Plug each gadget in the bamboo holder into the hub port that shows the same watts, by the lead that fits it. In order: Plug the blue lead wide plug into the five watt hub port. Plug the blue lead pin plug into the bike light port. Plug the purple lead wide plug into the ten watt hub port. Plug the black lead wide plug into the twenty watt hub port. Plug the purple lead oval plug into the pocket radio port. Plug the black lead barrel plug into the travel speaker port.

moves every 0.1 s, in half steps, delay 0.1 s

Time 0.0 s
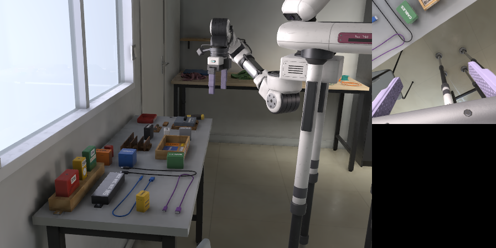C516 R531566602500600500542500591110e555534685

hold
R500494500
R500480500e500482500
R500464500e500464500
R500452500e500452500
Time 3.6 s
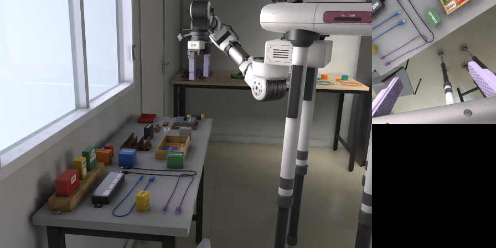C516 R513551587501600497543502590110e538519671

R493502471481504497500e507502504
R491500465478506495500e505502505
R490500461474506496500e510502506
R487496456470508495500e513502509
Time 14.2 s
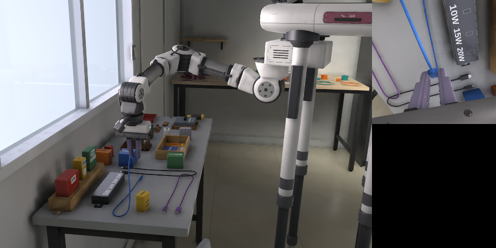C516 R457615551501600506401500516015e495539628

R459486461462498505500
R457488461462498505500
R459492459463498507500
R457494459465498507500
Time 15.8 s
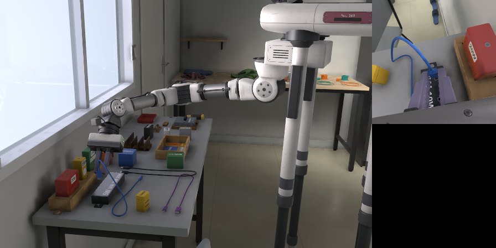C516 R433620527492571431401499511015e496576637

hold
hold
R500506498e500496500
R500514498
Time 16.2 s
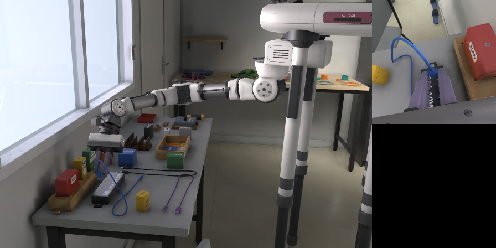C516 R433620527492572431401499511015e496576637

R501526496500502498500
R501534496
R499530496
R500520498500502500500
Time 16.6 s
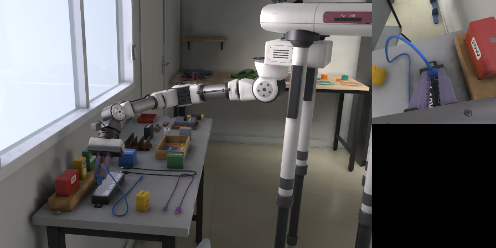C516 R433624526492571431401500511015e496578636

hold
R500504500
hold
R500500500
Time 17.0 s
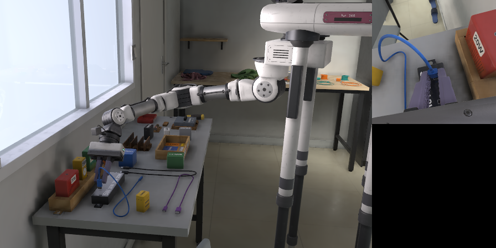C516 R433627526492571431401500512015e496579636

hold
R498502500
R498508500
R498510500
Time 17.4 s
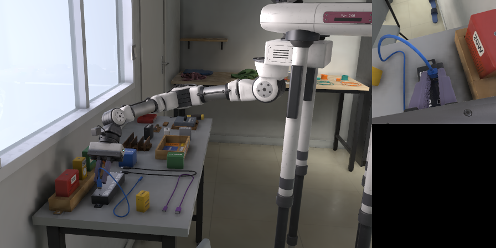C516 R433627526492572431401500512015e496579636

R498510500
R500510500
R500512500e500500500
R500512500
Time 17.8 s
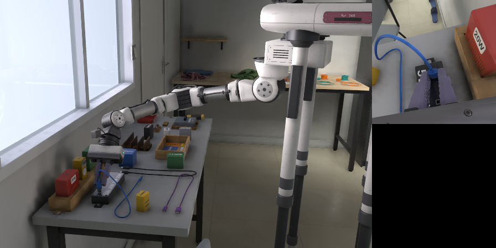C516 R432629526492571430401500512015e496581636

R500512500
R500516500
R500520500
R500522500
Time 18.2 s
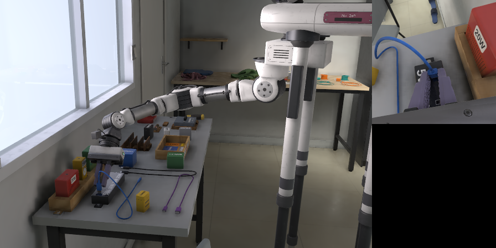C516 R432630526491571430401500512015e496581636

R500524500
R500528500
R500528500
hold
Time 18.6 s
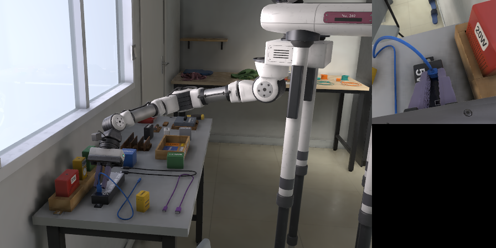C516 R432632526491570429401500512015e497582636

hold
hold
hold
R502512500
R502502500504500499512
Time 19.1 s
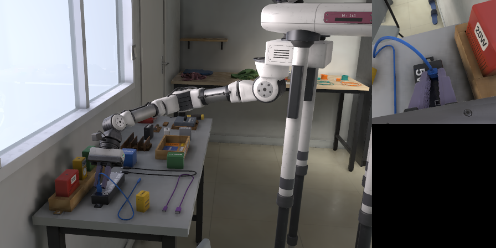C516 R432632526491570429401500512015e497583636

R502500500
hold
hold
hold
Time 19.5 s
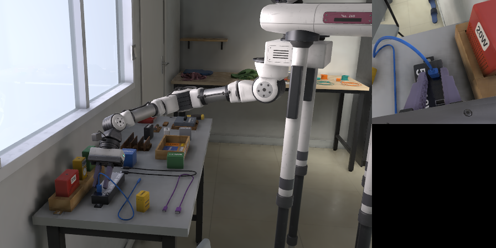C516 R433632526491571430401500512027e497582636

hold
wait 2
R499494506
R501486514
R504474524502500500500e502480518
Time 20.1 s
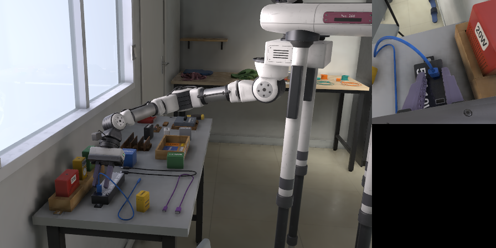C516 R433631527491571430401500512027e497582636

R505466530506500499500e504464524
R506460532514500497500
R505460530520500497517
R508464525528500497500
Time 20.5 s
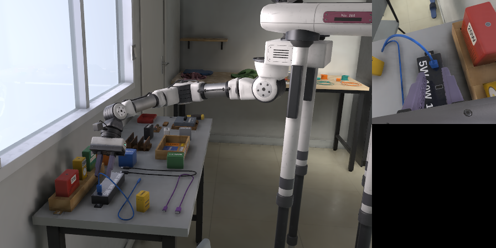C516 R434624533492576435401500513027e497575640

R511468520534500496500
R515470521538502495500
R518474524540502494500e488422468
R523480527540500494500e492428469
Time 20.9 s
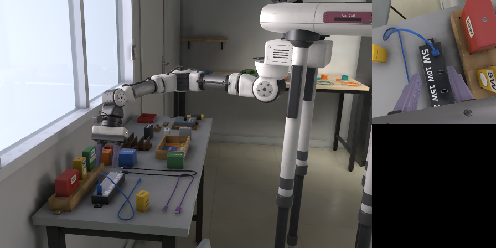C516 R436617537494589455401500513044e495561637

R528486528538500495500e495440470
R530492530538500495500e497448472
R530496532538500495500
R531500534538500495500
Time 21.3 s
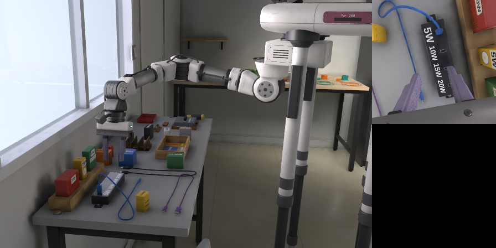C516 R442615543498598481401500513044e493548631

R530504532538500495500
R530508532538502495500
R530510530537502493500e496476458
R530512530537500493500
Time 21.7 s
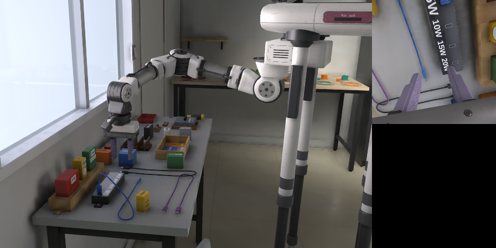C516 R449616550501600508401500513044e493542624

R528512530538500495500
R526516529538500495500
R525518527538502495500
R524522523538502495500e493504446
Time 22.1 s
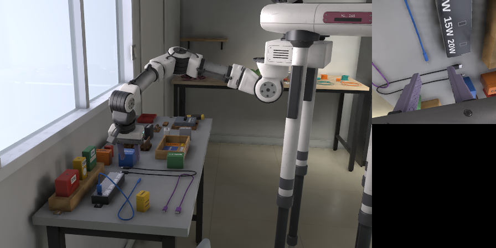C516 R454620556505594535401500513044e491539615

R520524522538500495500
R517526519538500495500
R514528515535500493500
R509528512530500495500
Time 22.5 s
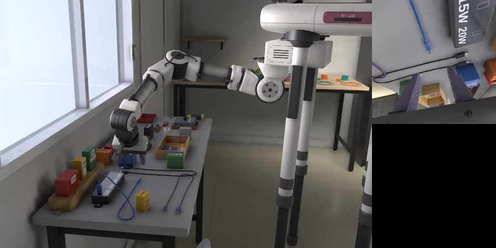C516 R459625561508581559401500514044e490542604

R506528509524500496500
R503522505514500499500
R500516502506500501500
hold
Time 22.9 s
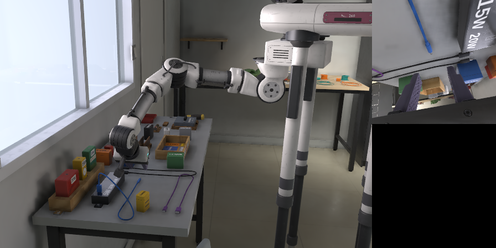C516 R460630563510571570401501514044e489548596

hold
R501500498500500500500
hold
R500502500500500500476
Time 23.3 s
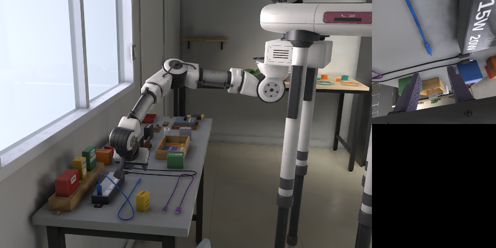C516 R460631563510571570401500514044e489549595

R500510500
R502520500e501504494
R503534497498500499500
R501544498496498501500
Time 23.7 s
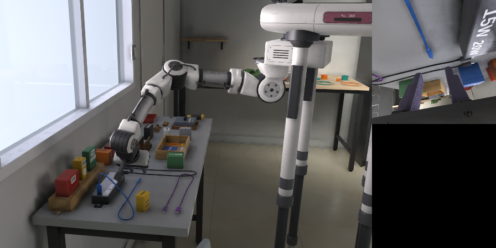C516 R460633562510571570401500514030e489550595

R502544500
R502534500498500500500
R500522498
R500512498
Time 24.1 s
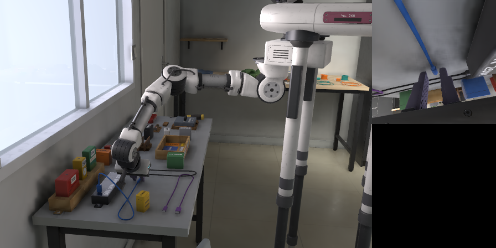C516 R460641562510572569401500514020e488555594

R500506500
hold
R500504500500500500480
hold
hold
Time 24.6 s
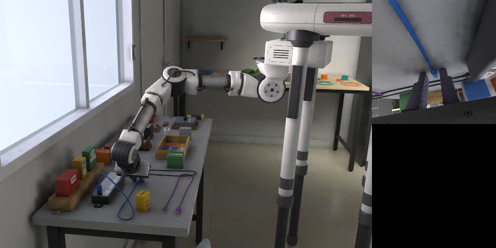C516 R460642562510572569401500514020e488556594

hold
hold
hold
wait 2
R499496502
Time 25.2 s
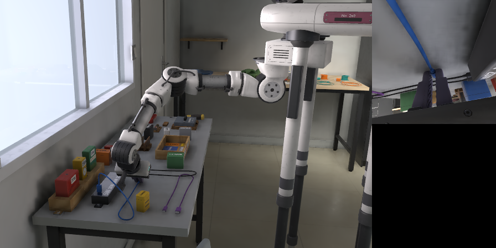C516 R461642562510572569401501514008e488556594

R499486502498500500500
R498468500494500501500e502468516
R500454498488500501500
R497444497480500503500
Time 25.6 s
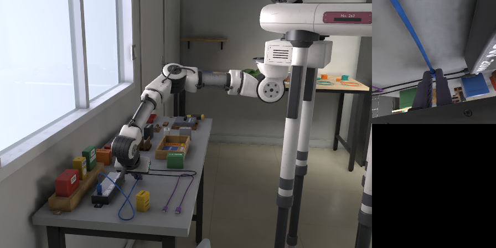C516 R460638562509574567401500514008e488553595

R495440495472502505500
R490438494468502504500e511446563
R488440493466500504500
R485440491464500505500
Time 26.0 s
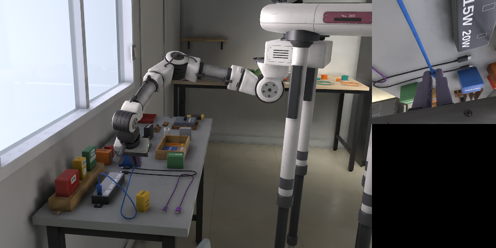C516 R459625561508586550401500514008e490543606

R481442490462502505500
R475444490462502505500
R469444489465502507500e518480557
R464446488465502507500e519482551
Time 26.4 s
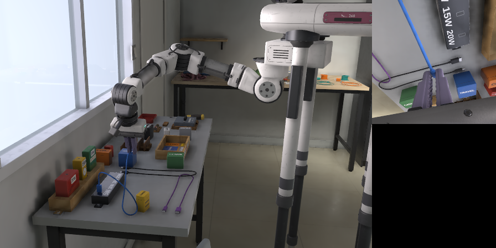C516 R454613558504597526401500515008e493536620

R462448489463500507500
R458452490463500507500
R454454489464502505500
R449458486464502505500
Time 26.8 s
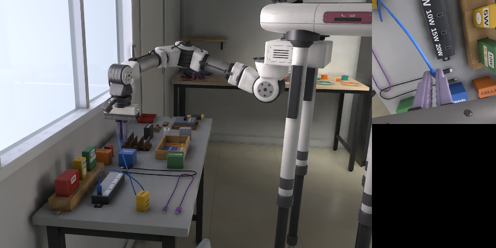C516 R446602556499600500401499516008e497535630

R445462485463500507500e505520528
R443466487463500509500
R441470488465502509500
R437476487465502507500
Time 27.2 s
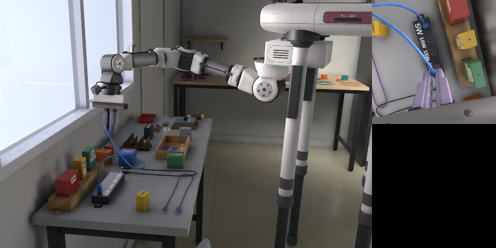C516 R434594553495596474401499517008e497539636

R435482487465502507500
R437492487465502507500
R439500486465500509500e492548500
R445512487465500509500
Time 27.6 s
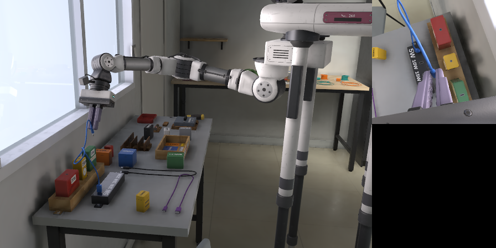C516 R421590550490586451402500519008e496548638

R452522489467502508500
R465532492475502506500
R478534495481502505500
R491526496488500503500
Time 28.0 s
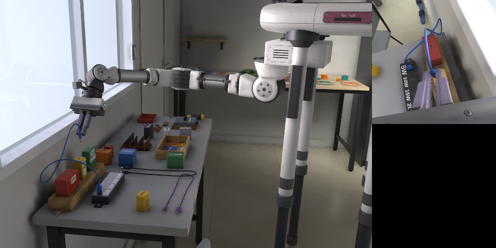C516 R412595548486574434402499520008e495560638

R496518499
R500508498498500500500
hold
hold
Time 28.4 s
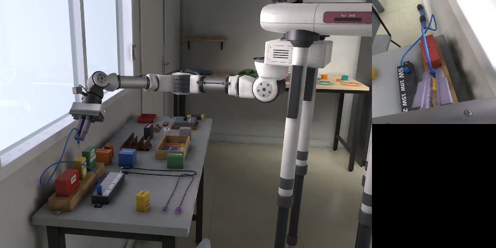C516 R411598548485571431402499520008e495565638

hold
hold
hold
hold
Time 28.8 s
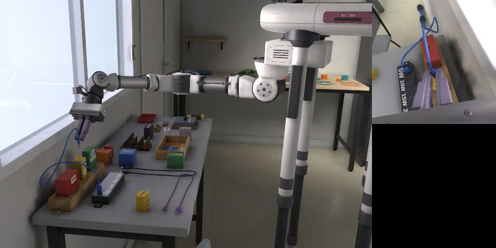C516 R411598548485571431402499520008e495565638

hold
hold
R500506500
R500514500
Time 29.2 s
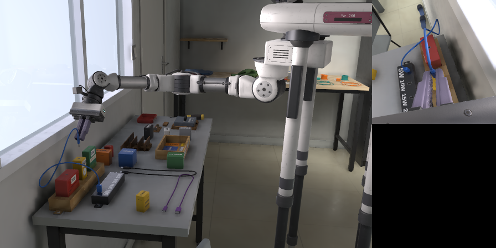C516 R411598548485571431402499520008e495565638

R498526499e500508498
R497534497e497510495
R499530496
R500522498
